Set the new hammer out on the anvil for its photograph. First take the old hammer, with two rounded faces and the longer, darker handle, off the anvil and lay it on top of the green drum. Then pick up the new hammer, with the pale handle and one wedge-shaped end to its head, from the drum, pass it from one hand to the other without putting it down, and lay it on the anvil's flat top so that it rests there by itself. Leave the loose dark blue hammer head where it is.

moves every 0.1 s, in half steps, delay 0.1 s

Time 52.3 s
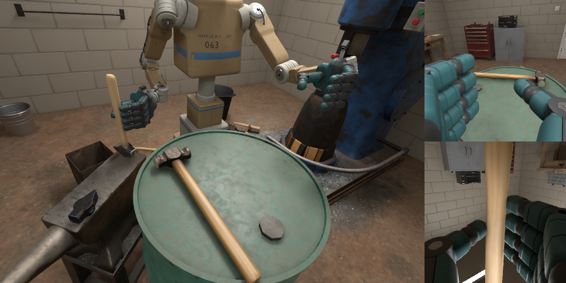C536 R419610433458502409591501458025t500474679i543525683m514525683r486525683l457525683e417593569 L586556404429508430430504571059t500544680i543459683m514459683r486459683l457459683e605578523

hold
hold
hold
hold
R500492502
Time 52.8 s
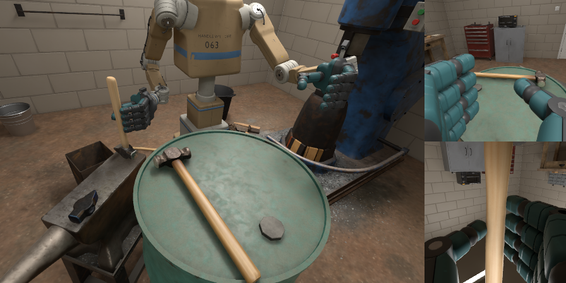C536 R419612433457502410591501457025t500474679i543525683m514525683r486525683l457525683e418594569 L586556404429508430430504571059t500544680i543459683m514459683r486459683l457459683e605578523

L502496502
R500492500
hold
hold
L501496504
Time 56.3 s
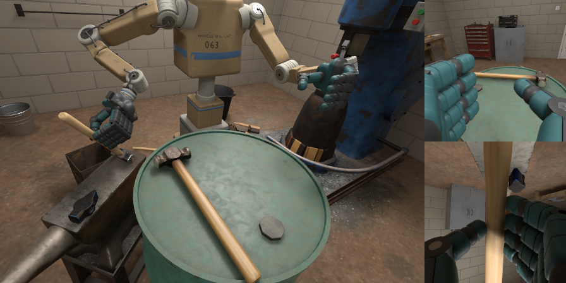C536 R406620406467559427591498458025t500474679i543525683m514525683r486525683l457525683e369549503 L586556403430508429430504571059t500544680i543459683m514459683r486459683l457459683e605577523

R475528462531502482500
R476530464531502482500
R476532466531502482500
R476540464530502483500
R478542465530502483500
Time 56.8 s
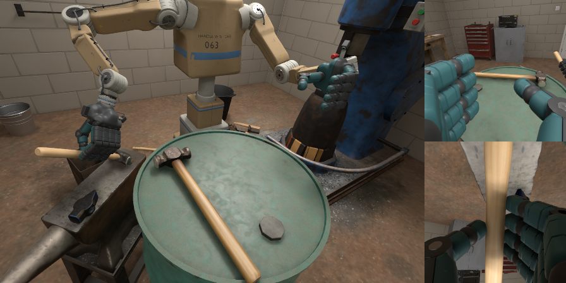C536 R399630395477583450589498455025t500474679i543525683m514525683r486525683l457525683e372542490 L586555403430508429430504571059t500544680i543459683m514459683r486459683l457459683e605578523

R480542469530502483500
R481542473528502483500 L501496504
R484544476528502483500
R484544478528502485500
R489540484524502486500
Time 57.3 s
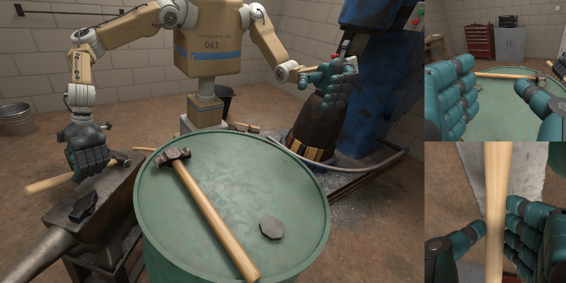C536 R394645387492597478588497452025t500474679i543525683m514525683r486525683l457525683e384561479 L586555403430508429430504571059t500544680i543459683m514459683r486459683l457459683e605578523

R492536489520502488500
R493526493517502493500
R495516497511502496500
R498506500506502497500
R498502502504500499500
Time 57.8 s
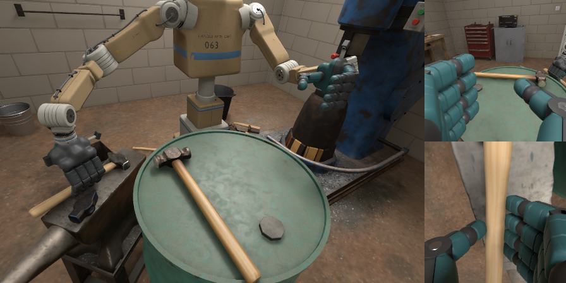C536 R392655385502600496587496451025t500473679i543524683m514524683r486524683l457524683e396568468 L587555403430508429430504571059t500544680i543459683m514459683r486459683l457459683e605578524

R500498502502500500500
hold
hold
hold
hold
hold
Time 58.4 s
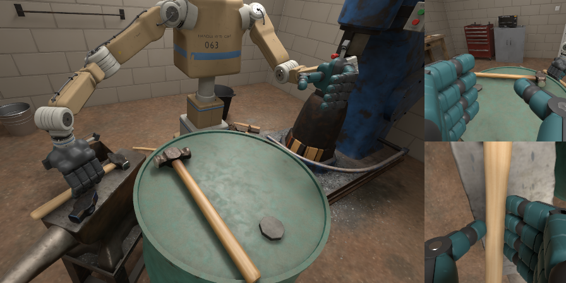C536 R392655385503600498587496451025t500473679i543524683m514524683r486524683l457524683e397568467 L587555403429508430430504571059t500544680i543459683m514459683r486459683l457459683e605578524

R499492504
R499492506
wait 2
R501494504
R501498504t500516495i500490496m500492498r500492498l500492498
Rt500506498i500496498m500497499r500497499l500497499
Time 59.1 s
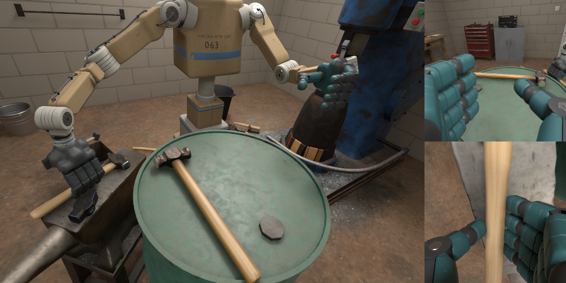C536 R392656385503600498587496451025t500473679i543524683m514524683r486524683l457524683e397568467 L586555403429508430430504571059t500544680i543459683m514459683r486459683l457459683e605578524

Rt500499500i500501500m500501500r500501500l500501500
R499496506t500499500i500502500m500502500r500502500l500502500
Rt500499500i500502500m500502500r500502500l500502500
Rt500498500i500502500m500502500r500502500l500502500
R501496504t500494500i500505500m500506500r500506500l500506500
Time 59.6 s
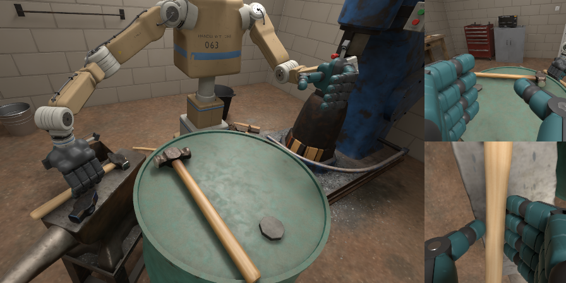C536 R392656385503600498587496451030t500471680i543527683m514527683r486527683l457527683e397568467 L587555403429508430430504571059t500544680i543459683m514459683r486459683l457459683e605578524

Rt500490500i500507500m500507500r500507500l500507500
Rt500492500
Ri500504500m500504500r500504500l500504500
hold
hold
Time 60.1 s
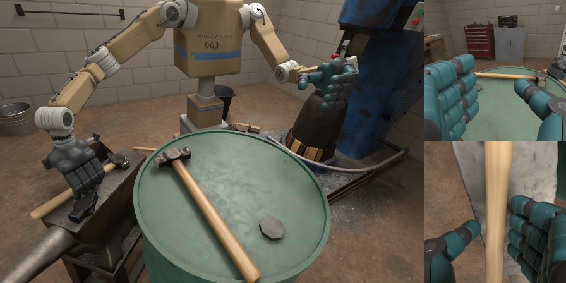C536 R392656385503600498587496451045t500463680i543534683m514534683r486534683l457534683e397568467 L586555403429508430430504571059t500544680i543459683m514459683r486459683l457459683e605578524

hold
R501482504
R501466504
R499448504
R499436506t500497500i500503500m500503500r500503500l500503500
R491420506t500491500i500509500m500509500r500509500l500509500
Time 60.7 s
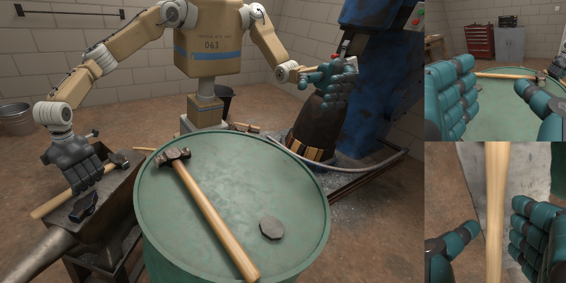C536 R392648385503600497587496451047t500462680i543535683m514535683r486535683l457535683e392563469 L586555403429508430430504571059t500544680i543459683m514459683r486459683l457459683e605578524

R481410509t500489500i500511500m500511500r500511500l500511500
R466408514
R452414518
R443422522
R441432522502500500500
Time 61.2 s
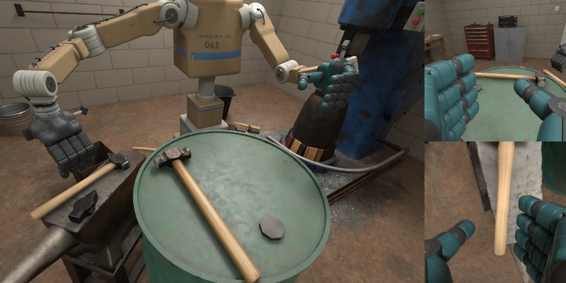C536 R384626388503600497587496451067t500452680i543545683m514545683r486545683l457545683e381544473 L586555403429508430430504571059t500544680i543459683m514459683r486459683l457459683e605578524

R447444521
R456454518
R468466514
R478474512
R488484510
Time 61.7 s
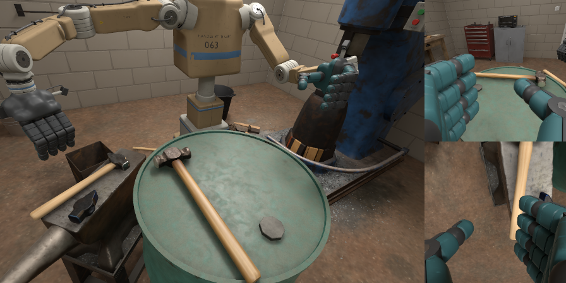C536 R372615391503600498587497451068t500452680i543546683m514546683r486546683l457546683e378534474 L586555403429508430430504571059t500544680i543459683m514459683r486459683l457459683e605577523

R495490507
hold
hold
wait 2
R501496508
R504496510
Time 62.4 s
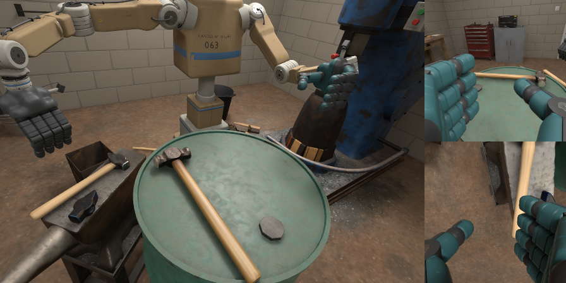C536 R370613391503600498587497451068t500452680i543546683m514546683r486546683l457546683e378532475 L586555403429508430430504571059t500544680i543459683m514459683r486459683l457459683e605578523

hold
hold
hold
hold
hold
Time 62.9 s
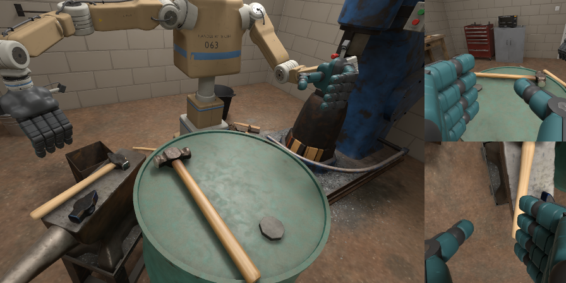C536 R371613392503600498587497451068t500452680i543546683m514546683r486546683l457546683e378532475 L586555403429508430430504571059t500544680i543459683m514459683r486459683l457459683e605578523

hold
hold
hold
hold
hold
